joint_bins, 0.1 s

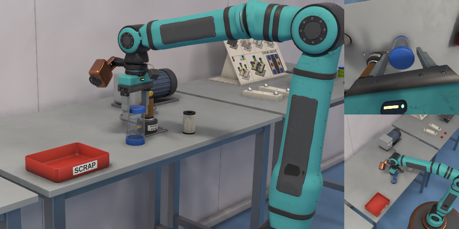R joints -20 -11 113 0 78 4, 514 164 95, 0 0 -100, -28 96 0, 77. Camera -866 1120 530, 76 -60 -25, -62 -79 2

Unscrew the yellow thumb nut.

128 128 122 128 135 164 179
